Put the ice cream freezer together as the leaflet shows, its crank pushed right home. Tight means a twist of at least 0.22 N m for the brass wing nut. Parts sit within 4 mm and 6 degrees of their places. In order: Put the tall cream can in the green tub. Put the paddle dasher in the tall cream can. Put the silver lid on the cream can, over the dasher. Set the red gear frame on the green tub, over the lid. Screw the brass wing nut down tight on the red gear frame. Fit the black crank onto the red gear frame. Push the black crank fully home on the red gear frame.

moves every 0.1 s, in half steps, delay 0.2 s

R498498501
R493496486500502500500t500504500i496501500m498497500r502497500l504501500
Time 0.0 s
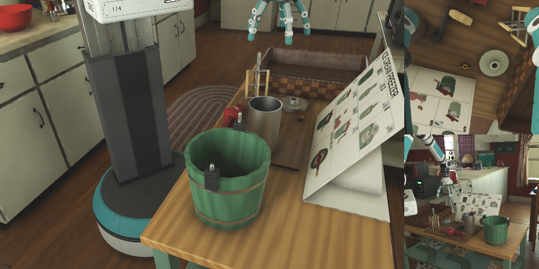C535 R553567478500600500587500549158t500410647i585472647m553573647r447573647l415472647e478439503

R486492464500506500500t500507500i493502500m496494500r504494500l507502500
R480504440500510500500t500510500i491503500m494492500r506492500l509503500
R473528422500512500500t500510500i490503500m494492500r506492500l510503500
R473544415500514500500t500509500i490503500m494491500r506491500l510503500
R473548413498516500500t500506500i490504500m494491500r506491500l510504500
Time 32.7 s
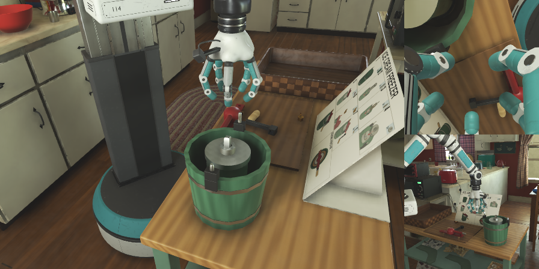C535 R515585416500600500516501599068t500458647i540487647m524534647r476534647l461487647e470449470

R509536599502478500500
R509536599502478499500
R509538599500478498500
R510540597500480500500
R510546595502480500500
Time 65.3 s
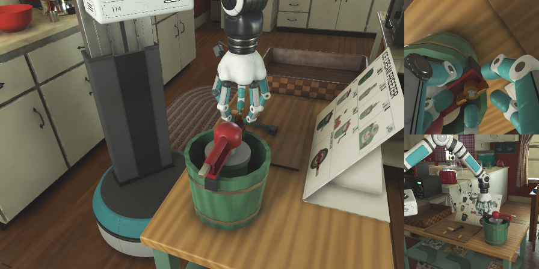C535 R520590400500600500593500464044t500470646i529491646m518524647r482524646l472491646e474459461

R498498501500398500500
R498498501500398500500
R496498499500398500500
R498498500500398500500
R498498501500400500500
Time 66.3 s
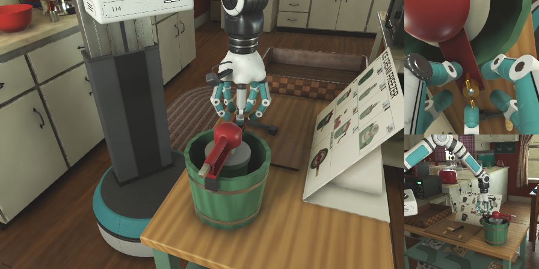C535 R520590400500600500499500600043t500471646i528491646m517524647r483524646l472491647e474459461

R496498501t500505500i496501500m497496500r503496500l505502500
R495498503t500505500i496501500m497496500r503496500l505502500
R493496502t500505500i496501500m497496500r503496500l505502500
R493496502t500505500i496501500m497496500r503496500l505502500
Rt500505500i496501500m497496500r503496500l505502500
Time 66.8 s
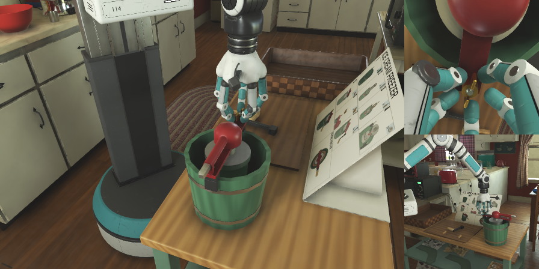C535 R519590400500600500461500592028t500479646i522493646m513518647r487518647l479493647e474459462

Rt500500499i496501500m497495500r503496500l501500500
R497500503500520500500t500499499i496501500m497495499r503495499
R497500505500560500500i496501500m496495499r503495499
R499500504500590500500i495502500m496496499r503495499
R500500502500600500500i495502500m497496500r502494499
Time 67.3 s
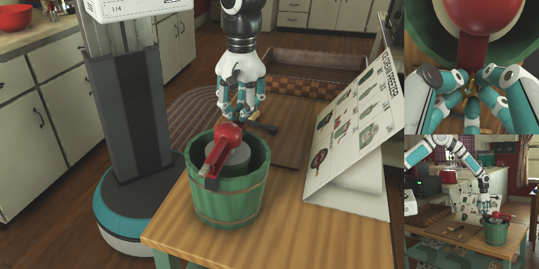C535 R519590401500600500467500595018t500480647i517494647m509512647r491514647l482494647e474459462

R500498502500602500500i495502500m497496500r503494499
R500498500500602498500i495502500m497496501r503494499
R500498500499602498500i499500499m495494502r504493499
R500500500500602500500m499498499r505492501
R500500500500602500500t500503499i494502497m495494495r505491498l506501497
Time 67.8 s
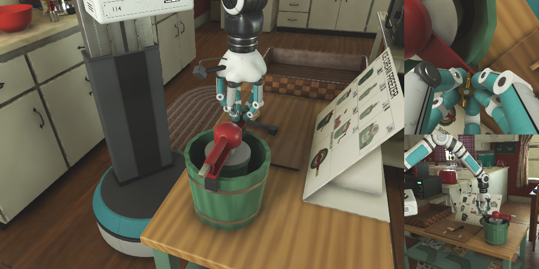C535 R520590401500600500556500583013t500479647i513496648m506508648r493511648l481494648e474459462

R499500498500602500500t500507497i488504494m491489490r507489491l512503494
R497502497500602500500t500512494i482507490m487485487r508485485l517505491
R496500499500604500500t500512494i482507489m487485487r510484485l517505491
R497498497500604500500
R497498497500602500500r511484488
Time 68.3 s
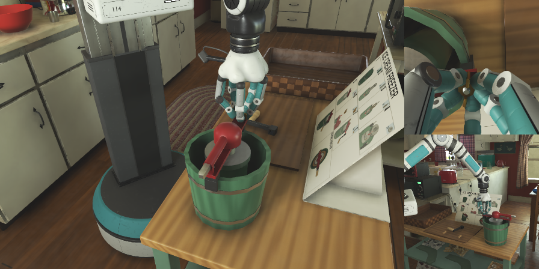C535 R521590401500600499600500501010t500481647i511496647m506507648r494510649l482495647e475459462

R494498499500602500500l517503491
R494498499500602500500
R494498499500602498500
R494498501500602498500
R492498500500602500500
